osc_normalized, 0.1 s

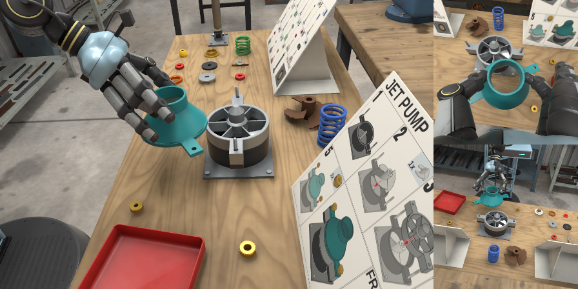R 697 -101 195, 72 -6 -70, -9 -100 0, 70, tips 0 -47 175, 30 106 172, 0 46 178, -30 95 176. Base. Camera 775 -712 536, 2 78 -62, 99 -10 -9

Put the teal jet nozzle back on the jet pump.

[0.057, 0.053, 0.046, 0.001, 0.003, -0.070, 0.27, 0.000, 0.000, 0.000, 0.000, 0.000, 0.000, 0.000, 0.000, 0.000, 0.000, 0.000, 0.000, 0.000, 0.000, 0.000]
